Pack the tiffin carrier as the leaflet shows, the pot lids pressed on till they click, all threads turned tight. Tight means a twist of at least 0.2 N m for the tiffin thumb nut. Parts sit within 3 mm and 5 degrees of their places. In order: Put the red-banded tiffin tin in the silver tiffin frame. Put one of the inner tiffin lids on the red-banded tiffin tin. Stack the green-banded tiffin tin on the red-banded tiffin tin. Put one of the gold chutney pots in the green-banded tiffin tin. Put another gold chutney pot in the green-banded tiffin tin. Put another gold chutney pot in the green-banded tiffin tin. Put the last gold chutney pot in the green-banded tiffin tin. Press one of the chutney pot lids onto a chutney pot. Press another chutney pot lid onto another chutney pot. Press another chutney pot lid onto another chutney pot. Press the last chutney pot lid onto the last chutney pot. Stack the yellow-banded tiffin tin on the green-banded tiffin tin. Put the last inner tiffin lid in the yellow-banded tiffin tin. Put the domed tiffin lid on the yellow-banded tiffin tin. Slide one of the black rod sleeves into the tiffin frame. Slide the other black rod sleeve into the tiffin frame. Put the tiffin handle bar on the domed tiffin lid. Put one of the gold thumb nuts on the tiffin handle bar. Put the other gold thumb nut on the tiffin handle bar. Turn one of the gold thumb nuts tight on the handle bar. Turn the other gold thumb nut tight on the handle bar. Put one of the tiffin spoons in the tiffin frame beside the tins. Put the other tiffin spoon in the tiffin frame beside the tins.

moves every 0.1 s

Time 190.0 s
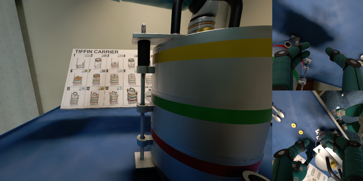C511 R561481281498600499444498417036t500473645i512526647m488526646e621433235 L544514318500600499590501544036t500527646i512474647m488474647e473449309 E516511

R525535496500518499500 L545511487501501500500
R525536496500518500500e514513481 L538510488
R524536496500517500500e512512482 L529507491501501499500
R520530496500515500500 L515503495
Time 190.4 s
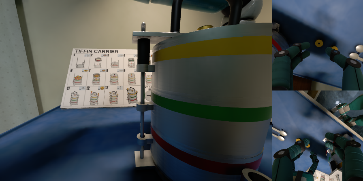C511 R573497278499600499422499438036t500473645i512526647m488526646e627439227 L563519312499600500590501543036t500527646i512474647m488474647e490454302 E516511

R516524497501513499500
R509514499
R503505500500502500500
hold
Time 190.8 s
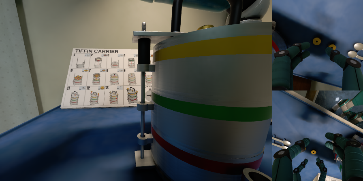C511 R578504278500600500415500447036t500473645i512526647m488526646e629442224 L565519312500600500590500543036t500527646i512474647m488474647e491454301 E516511

hold
L500514500
L500528500500500501500
L501532500
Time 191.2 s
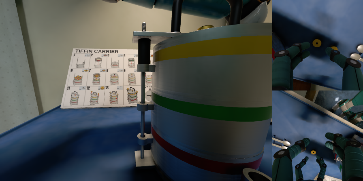C511 R578504278499600500415499447036t500473645i512526647m488526646e629442224 L564524312500600500590500543036t500527646i512474647m488474647e491457302 E516511

L501527501
L500520500
L499514500
L500507500
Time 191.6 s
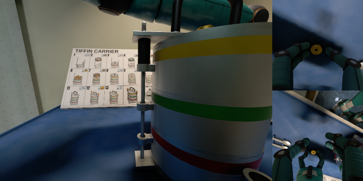C511 R578504278499600500415499447036t500473645i512526647m488526646e629442224 L565534312499600500590501543036t500527646i512474647m488474647e492462302 E516511

hold
hold
Lt500496500i500504500m500505500
Lt500495500i500505500
Lt500495500i500505500
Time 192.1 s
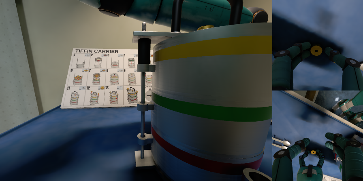C511 R578504278499600500415499447036t500473645i512526647m488526646e629442224 L565534312499600500590501543032t500524646i512477647m488475647e492462302 E516511

Lt500495500i500505500m500506500
L500501500500500500500t500495500i500505500m500506500
Lt500495500i500505500
Lt500495500i500505500m500507499
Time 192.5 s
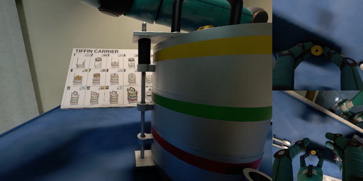C511 R578504278499600500415499447036t500473645i512526647m488526646e629442224 L564534312499600500590501543024t500520646i512481647m488477647e492462302 E516511

Lt500500499i500501500m500507499
Lt500501499m500507499
Lt500497499i500503499m500502499
Lt500491498i500506498m500503499
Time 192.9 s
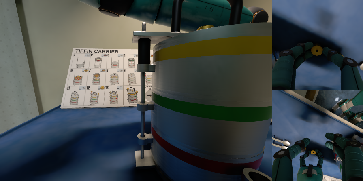C511 R578504278499600500415499447036t500473645i512526647m488526646e629442224 L565534312499600500590501543019t500519645i512482647m488482647e492462302 E516511

Lt500487496i500509497m500506498
Lt500487496i500510497m500508498
Lm500508497
hold
hold
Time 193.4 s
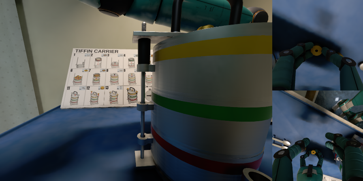C511 R578504278499600500415499447036t500473645i512526647m488526646e629442224 L565534312499600500590501543018t500517645i512483647m488482647e492462302 E516511

L500487500500502500500
L499471500500505500500
L495456499500509500500e492473500
L489450498500513500500e486469502
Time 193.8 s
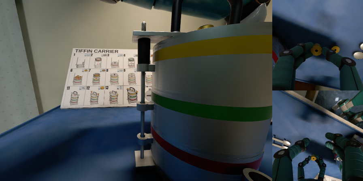C511 R578504278499600500415499447036t500473645i512526647m488526646e629442224 L564523312499600500593501536018t500517645i512482647m488482646e491456302 E516511

L484448497500514500500e482468503
L480450496499514500500
L478451494499515500500
L476453492500515500500
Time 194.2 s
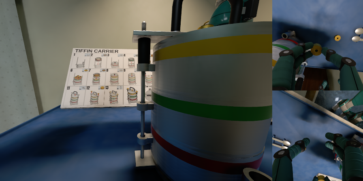C511 R578504278499600500415499447036t500473645i512526647m488526646e629442224 L554499309500600500599500512018t500517645i512482647m488482646e481443304 E516511

L472456490500514501500
L469458488499514501500
L467460486499513500500
L465463484500512500500
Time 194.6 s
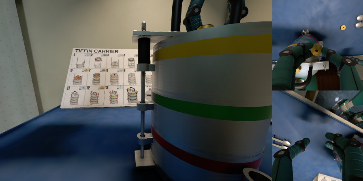C511 R578504278499600500415499447036t500473645i512526647m488526646e629442224 L541481304500600500600500492018t500517645i512482647m488482646e469433305 E516511

L462467481500512501500
L461470479499512501500
L459474478499512500500e463485497
L458479477500511500500
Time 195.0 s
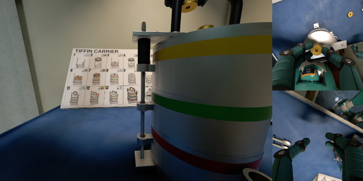C511 R578504278499600500415499447036t500473645i512526647m488526646e629442224 L526470296500600500597500477018t500517645i512482647m488482646e453426304 E516511

L459487476500511501500
L463497477499511501500
L471512482499509501500
L479524487499507501500
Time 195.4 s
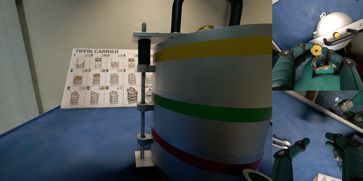C511 R578504278499600500415499447036t500473645i512526647m488526646e629442224 L509471286500600501592501461018t500517645i512482647m488482646e439426304 E516511

L488529493499506501500
L495528497499504500500
L498518499
L499506499
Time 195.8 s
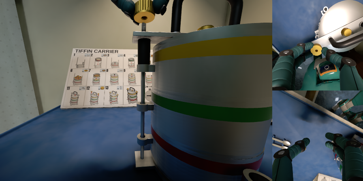C511 R578504278499600500415499447036t500473645i512526647m488526646e629442224 L506480285500600500590500456017t500517645i512482647m488482646e436431307 E516511

hold
hold
hold
L500502500501500500500
L500503499502500500500
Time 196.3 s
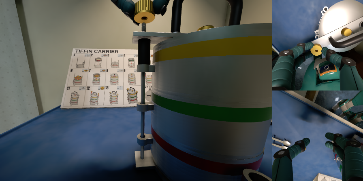C511 R578504278499600500415499447036t500473645i512526647m488526646e629442224 L506480285500600500590500456017t500517645i512482647m488482646e436431307 E516511

L500504499
L500504499e498498499
L500505500
L500505500
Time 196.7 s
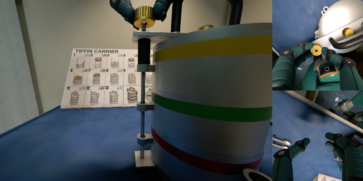C511 R578504278499600499415499447036t500473645i512526647m488526646e629442224 L506482285500600502590501456017t500517645i512482647m488482646e436430306 E516511

L500505500
L500505500
L500505500
L500504500
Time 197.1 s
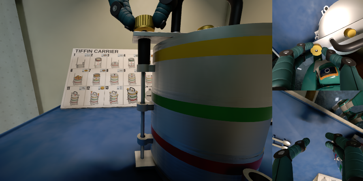C511 R578504278499600500415499447036t500473645i512526647m488526646e629442224 L506484284500600501590501456018t500517645i512482647m488482646e436431307 E516511

L500502500
hold
hold
R501505512500493500500
R502510523500486500500
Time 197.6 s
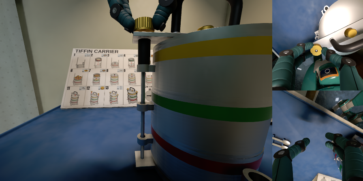C511 R578505279499600500417499444036t500473645i512526647m488526646e629442226 L506485285500600502590501456017t500517645i512482647m488482646e436432307 E516511

R502512528500483500500
R502512528500483500500
R502512529500483500500
R502512529500483500500
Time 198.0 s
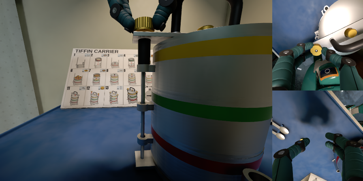C511 R579510290499600499431499427036t500473645i512526647m488526646e626445235 L506484284500600501590501456017t500517645i512482647m488482646e436431307 E516511

R502513528501483500500e491505520
R502512528501483500500
R502512528501483500500
R502512528501483500500
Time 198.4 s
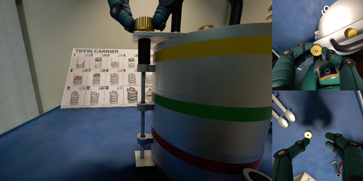C511 R580516303499600499455499411036t500473645i512526647m488526646e623448244 L506484284500600502590501456017t500517645i512482647m488482646e436431307 E516511

R502511526501484499500
R501510522500486499500
R501506513500492500500
R501502505
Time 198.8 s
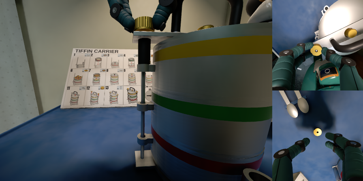C511 R581520312500600499473499404036t500473645i512526647m488526646e619452250 L506484284500600501590501456017t500517645i512482647m488482646e436431307 E516511

hold
hold
R500514499501499500500
R500527499
